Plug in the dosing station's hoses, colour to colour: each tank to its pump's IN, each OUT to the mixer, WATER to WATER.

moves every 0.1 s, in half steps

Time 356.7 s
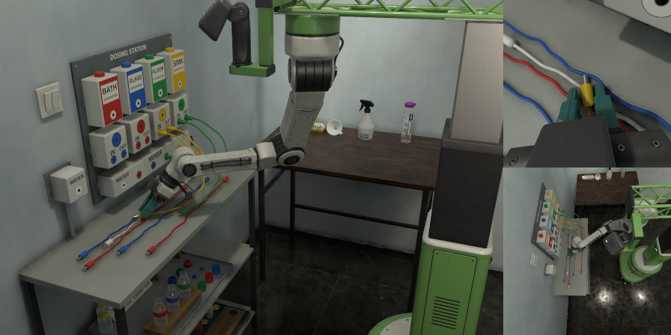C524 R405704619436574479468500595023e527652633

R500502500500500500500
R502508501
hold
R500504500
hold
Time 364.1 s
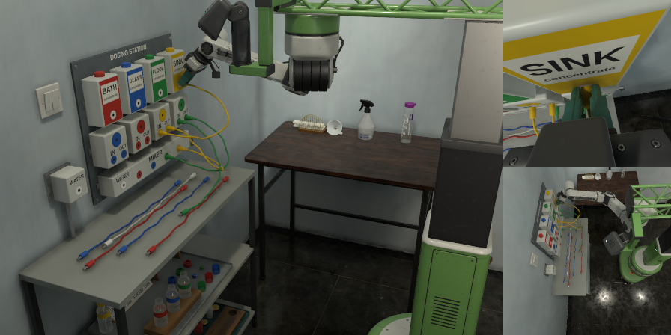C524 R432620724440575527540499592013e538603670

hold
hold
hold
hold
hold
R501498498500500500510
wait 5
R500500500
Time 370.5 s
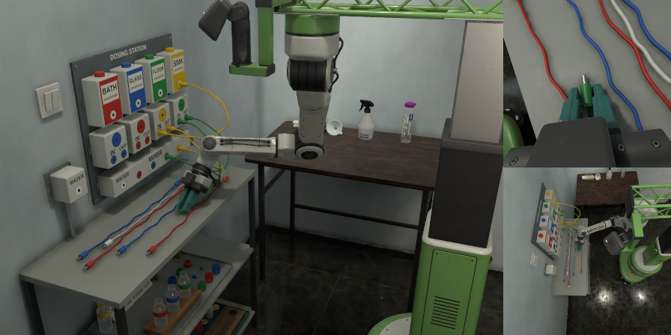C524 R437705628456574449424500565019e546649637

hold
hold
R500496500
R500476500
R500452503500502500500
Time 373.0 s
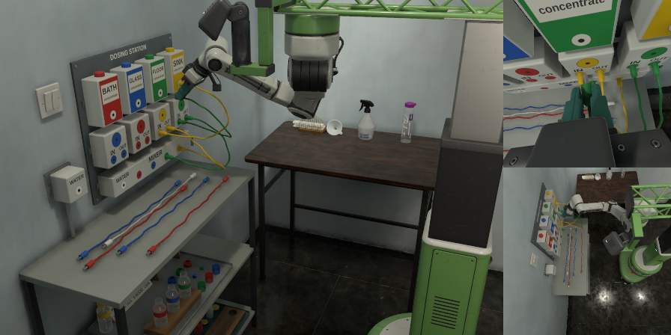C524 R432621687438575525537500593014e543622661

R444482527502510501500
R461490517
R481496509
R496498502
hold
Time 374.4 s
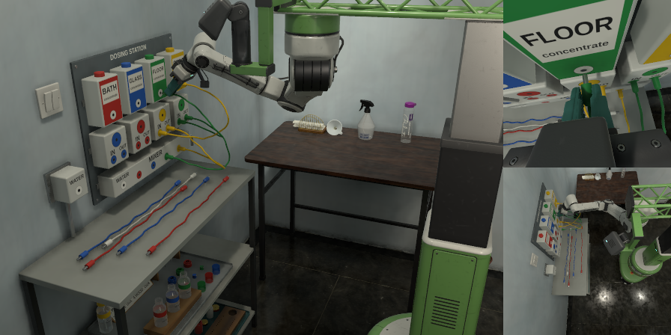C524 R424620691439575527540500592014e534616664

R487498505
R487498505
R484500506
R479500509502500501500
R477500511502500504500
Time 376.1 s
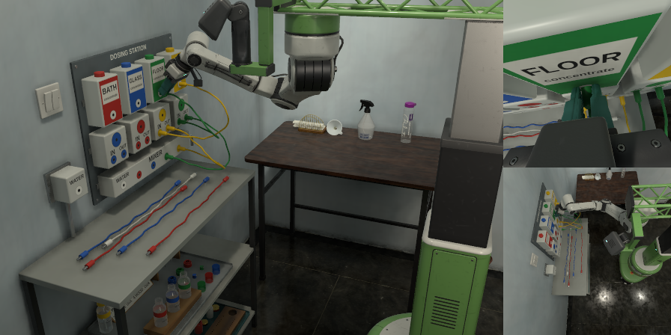C524 R418619693439575526540500592014e529614665

R508500496502500501500
R508500496
hold
hold
R501498498500500500500 B500500500
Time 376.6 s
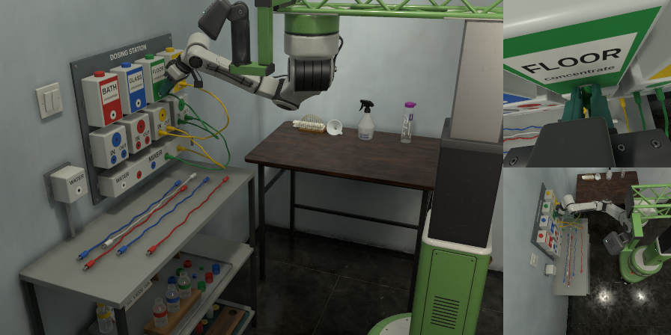C524 R418619693438574527540500592014e530615665

R503498500
hold
hold
R501498498
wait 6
R500498500
R500498500500500500510
R500498500500500500509
hold
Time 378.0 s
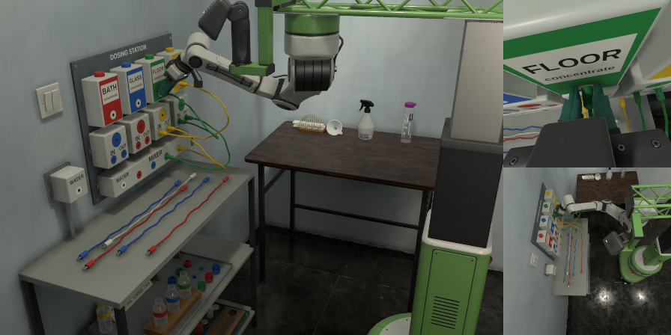C524 R418619693438574527540500592023e530615665

hold
R503500500
R519488491497500498500
R535474478498498496500
R538472451500494497500
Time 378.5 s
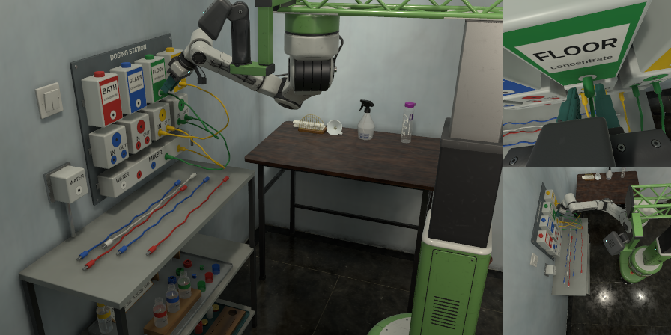C524 R423616690439575526539500592023e532614665

R528482422498492499500
R512498400498488499500e507516493
R499512391500486500500e500520490
R490526390500482500500
R487532390498476499500
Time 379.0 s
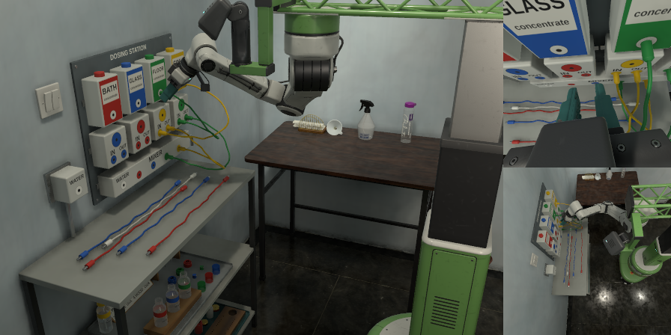C524 R424618663436575517526500596023e533619662

R483538392498472499500
R479544394500470500500e487530481
R478548396499468502500e490530480
R480550400499466502500e489530477
R478552401498464499500
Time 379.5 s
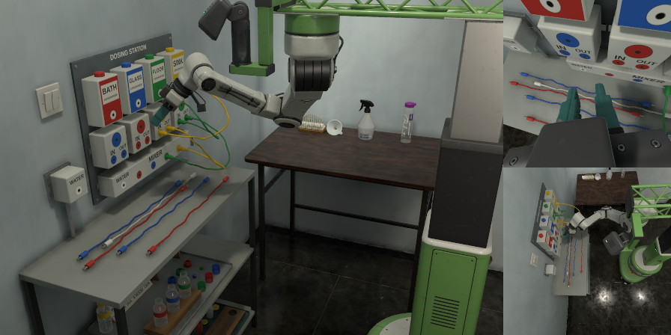C524 R419630635434575498498501600023e530628657

R478552401498464499500
R479554399500464500500
R480554400499464502500e478522479
R480554404499464502500e478516482
R480556407500464500500e474514481
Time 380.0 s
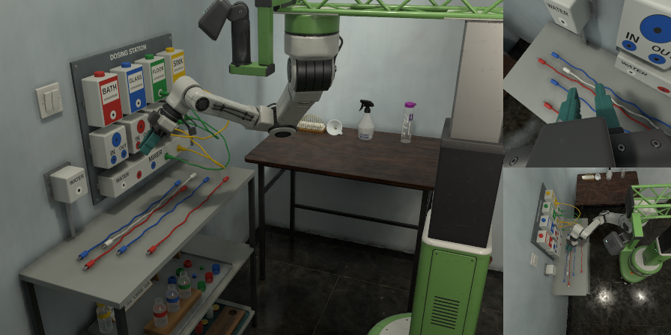C524 R413644611437575478468501595023e524634651

R482558411500462500500e473512483
R484562420500462500500e473508486
R485562431499462502500e474504489
R485564438497462500500e474500491
R487564446498462499500e470496494
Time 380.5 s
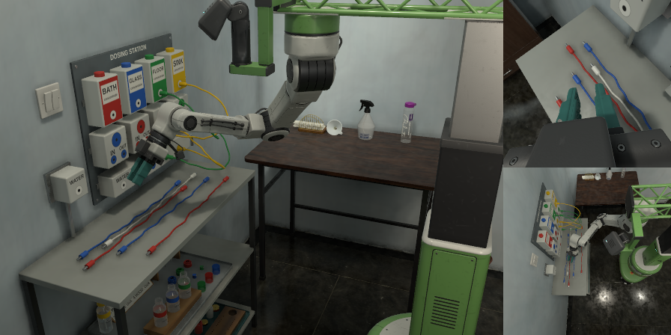C524 R408662589450574455434502575023e516636647

R489566453500462500500e465492494
R490566456500462500500e463490493
R490566456499464502500e457490489
R488572455499464502500
R490578456500466500500
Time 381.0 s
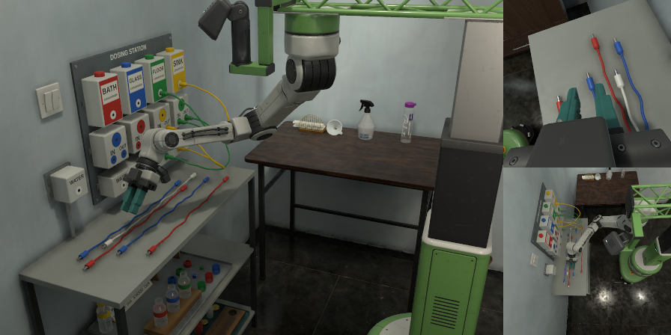C524 R405681577468574441413502549023e505634644

R489578460500472500500
R492574467500482500500
R493560478500492500500
R496540488
R499518494502500501500
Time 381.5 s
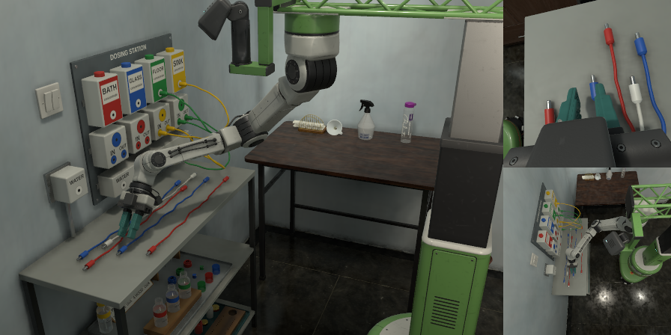C524 R403697570475574437408502538023e497637637

R500506497
R500500500
hold
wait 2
R488520499502502501500
R480538498502504501500
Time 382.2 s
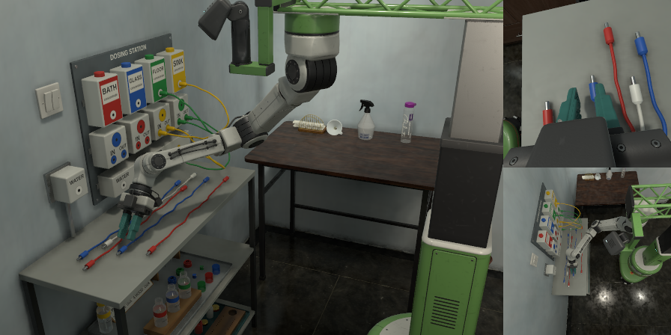C524 R402699570474574438408501539023e497638635

R483538496e487506484
R492526497e493504490
R498516496e497502493
Re501502496
R500502500
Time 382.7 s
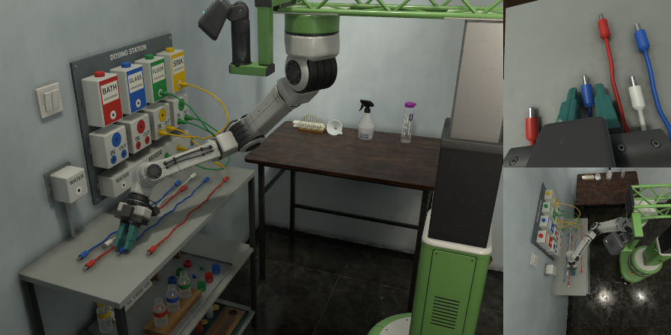C524 R400705569474574439408501540023e494639632

hold
R500500500
R501500498499502502477
hold
R500498500500500500500
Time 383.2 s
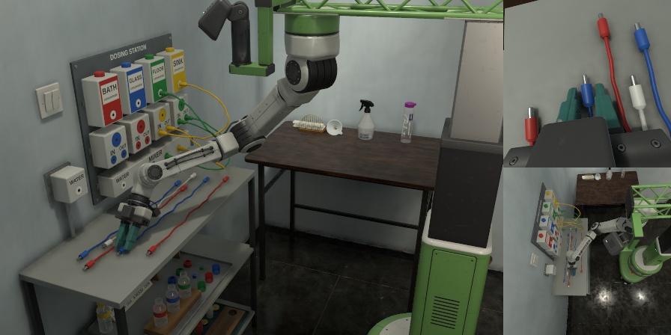C524 R400706569473574438409500541023e495639632

hold
hold
hold
hold
hold
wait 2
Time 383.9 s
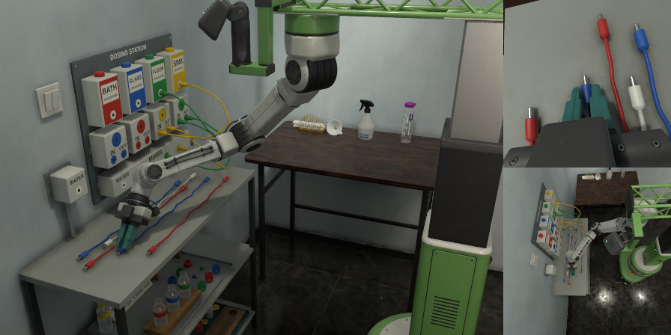C524 R400705569473574438409500540013e495639632

R500472500
R498442499499502502500
R494410498495508504500e511482530
R491390496489514505500e514482532
R486376495487518505500
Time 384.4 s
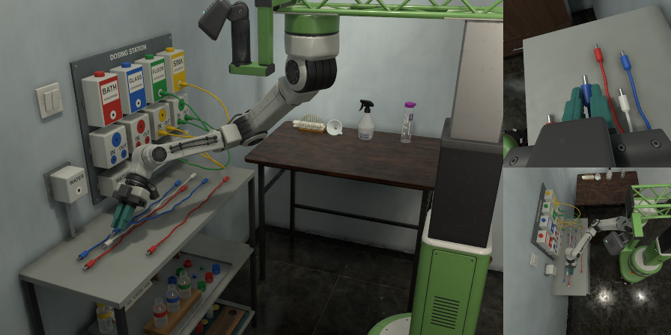C524 R398685569466570437412500547013e497636637

R484374491484520508500
R481372492483522510500
R481374492483524510500
R480374493485524511500e505498503
R480374493485524514500e497498500
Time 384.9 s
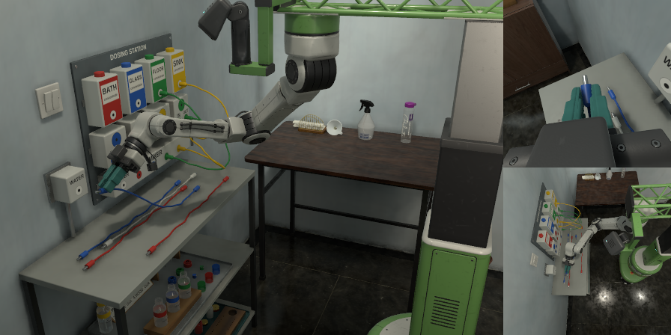C524 R393651567447557438424500565013e500636640

R480372493485522514500
R481372492485522514500
R482372494487524515500
R482374494487524515500
R482374494487524515500e463484486
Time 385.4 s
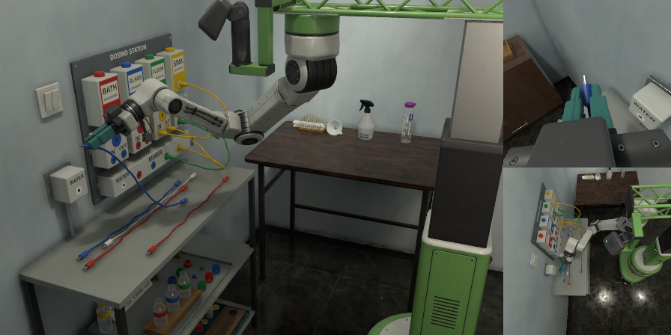C524 R388617565428542445439500579013e495635637

R481372496488524516500
R482372497490524517500
R482372497491524516500
R482372497491522516500e442456485
R484374498493524517500e442450485
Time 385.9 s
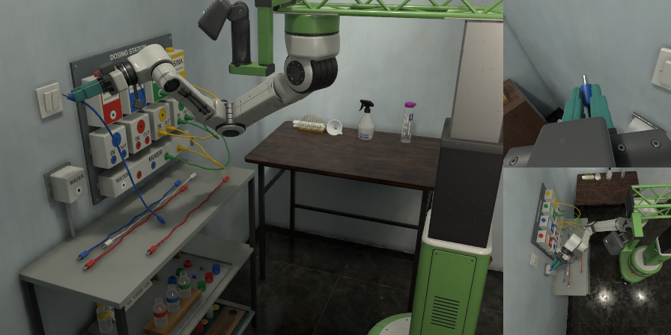C524 R384583565413526459458500591013e481626633

R491386513494528515500e450454487
R502410531496530512500
R521474554499526502500
R535540572501520491500
R541578581504516483500
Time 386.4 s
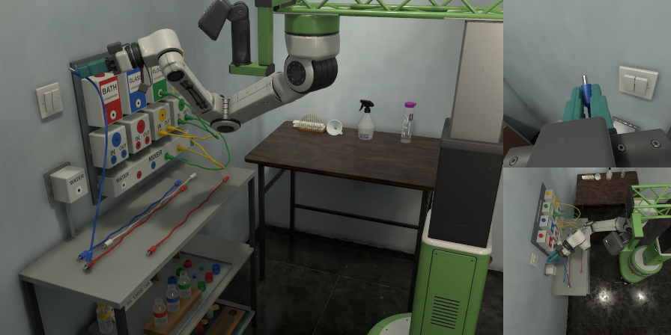C524 R388575578405524480479501598013e478623633

R544590580506514482500e570550525
R545592579504514481500e575550522
R546592580502514480500e577552513
R545592579502512480500e577552506
R545592579502512480500e576552500
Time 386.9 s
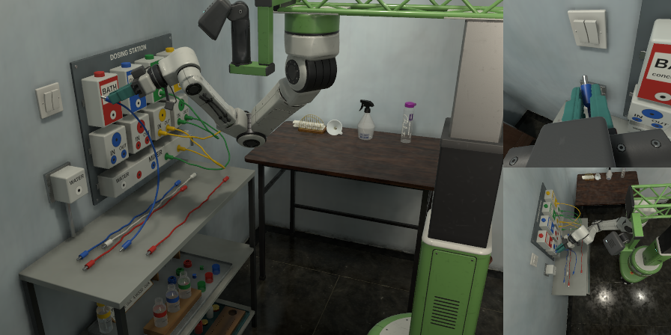C524 R400600599409540492491500600013e498637637

R546590580502514480500e575548495
R546590580501514481500e575546487
R546592580500514480500e576544480
R548592578500514480500e570542474
R548590578500514480500e565536470
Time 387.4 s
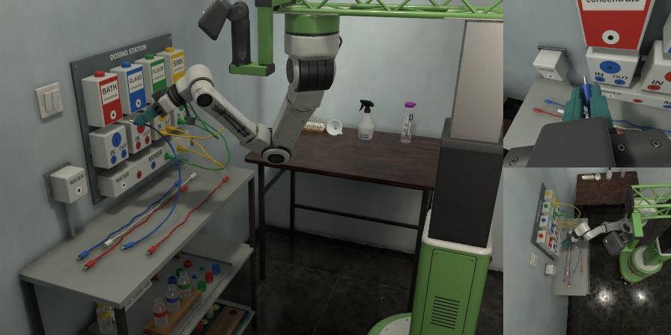C524 R413624620417555503504500600013e519650632

R546590580500514480500e559534469
R546590580500514480500e553530467
R546590577500514480500e547526465
R545590579498516482500e542520466
R538590581497516483500
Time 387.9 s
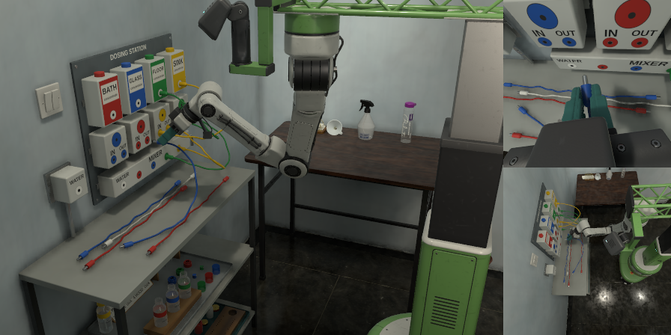C524 R424648641428569512517500599013e533658623

R527590583496518485500
R514592584496520488500
R497590584500522493500
R479586581501522496500e491496509
R465576570501520498500e483488524
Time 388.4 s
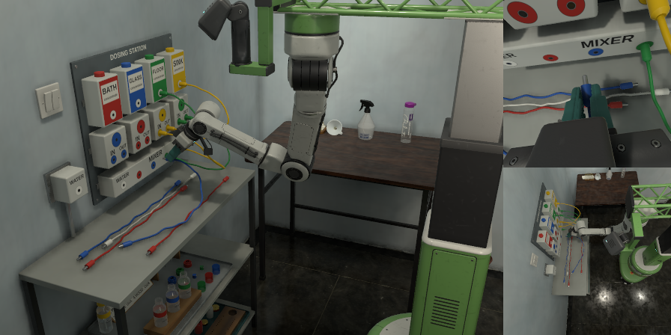C524 R424673663438575523535500594013e535659620

R455564556500514500500
R457546536500508503500
R466528520
R480510508
R493500503500500500500
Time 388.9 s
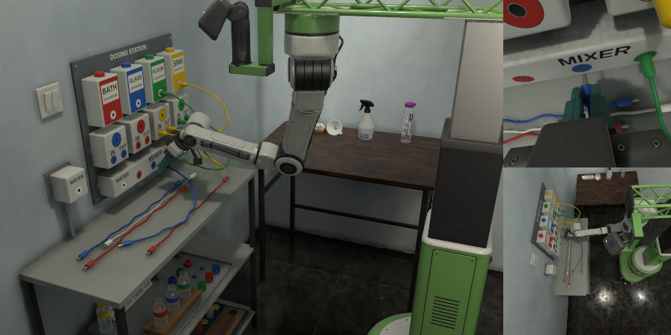C524 R416682670438574526540500592013e530656625

hold
hold
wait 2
R500498497
hold
R498498499
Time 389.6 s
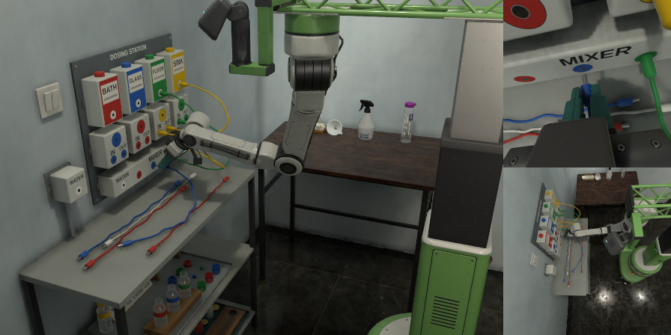C524 R416682670439574526540500592013e530656625

hold
hold
hold
R494500501
R490500503
R488498504502500501500
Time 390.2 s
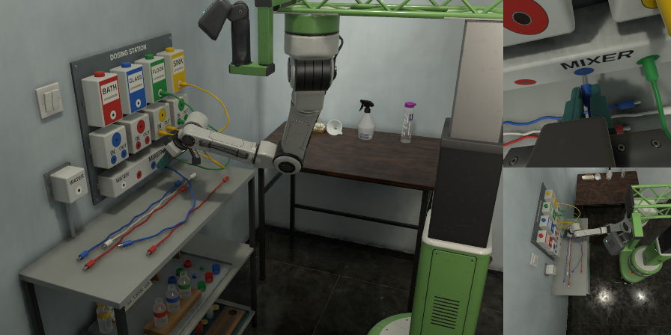C524 R414682670439574526540500592013e529656626

R488498506
R485498507
R483498507
R481498509
R475498511502500504500
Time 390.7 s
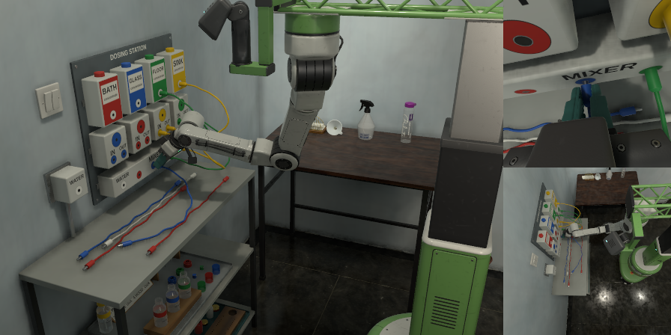C524 R411682672439575526540500592013e526654629

R475498511503500507500
R468496514
R466496517505500511500
R467496516
hold
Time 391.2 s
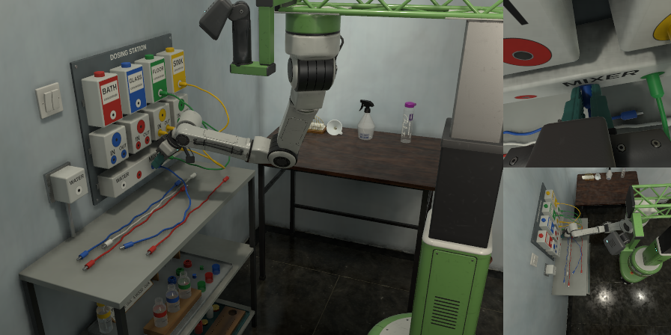C524 R409682672439575526540500592014e524652630

hold
hold
hold
R480496510506500509500
R488498506504500508500e504502501
R499498502e510504497
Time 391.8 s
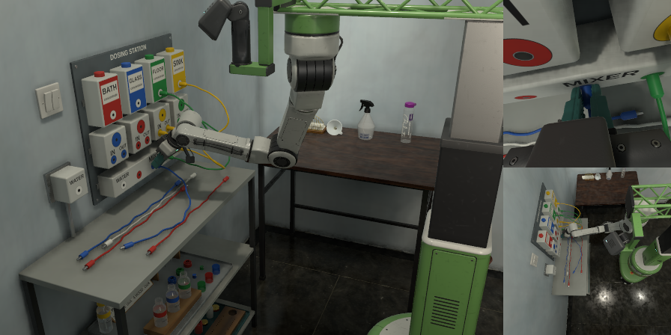C524 R409682672439575526540500592014e524652630

R506498499502500504500e511506491
R507498497
hold
hold
R500498500 B500500500
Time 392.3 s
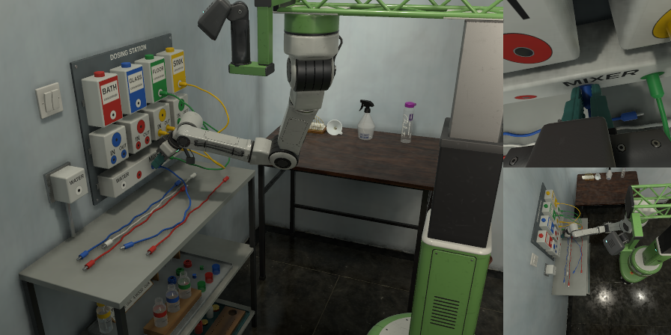C524 R409682672438574527540500592014e525653630

hold
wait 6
R500498500500500500510
R500498500500500500509
hold
hold
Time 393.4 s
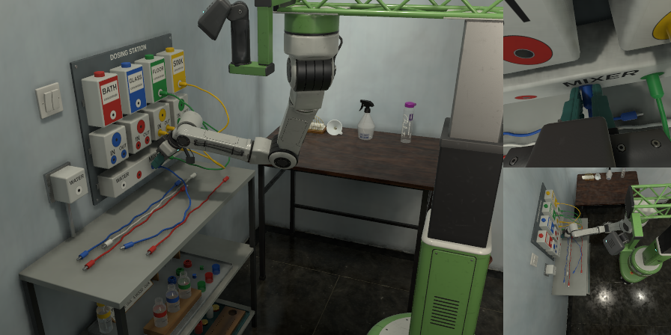C524 R409681673438574527540500592021e525653630

hold
hold
R505498496
R523482489
R537468479500496500500
R539458466498484499500
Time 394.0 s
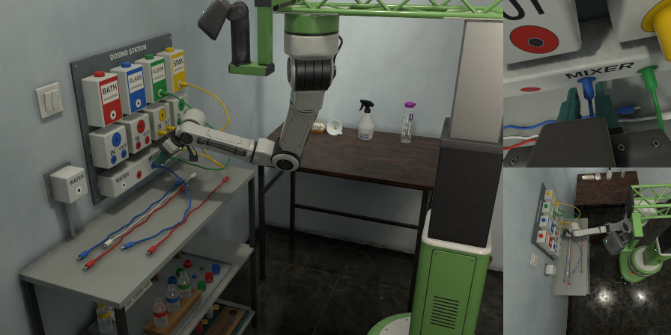C524 R414678670438574526539500592023e528655628

R528456454498472499500
R516462447500464500500
R506472447500462500500e519488521
R503476451501460498500
R503476451500460500500
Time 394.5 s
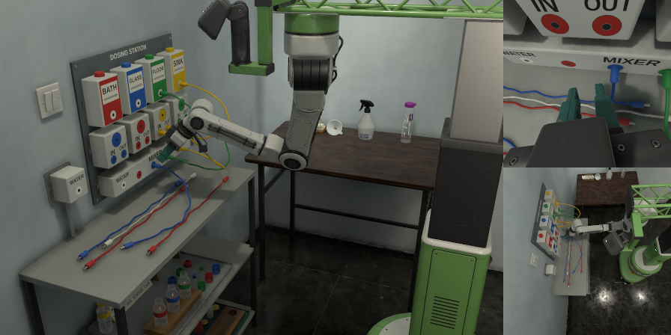C524 R418669657433574507509499600023e534653630

R504476446498460499500
R505478442498460499500
R508484437500460500500
R511492429500460500500
R514500419500460500500e509494509
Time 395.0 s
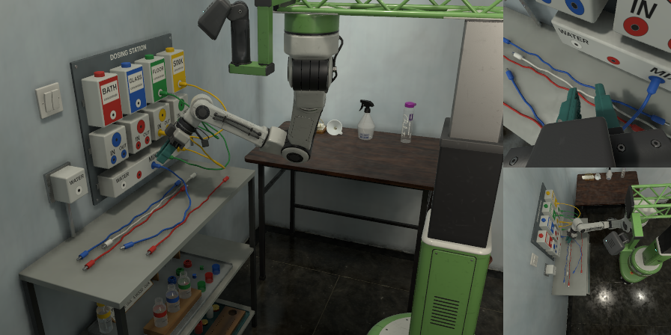C524 R419664641436574482473499596023e536650635

R518508410498460499500e508498503
R521514402498460499500e506506495
R523520396500460500500e504510488
R525522393500460500500e503510485
R526524391498460499500e500508486
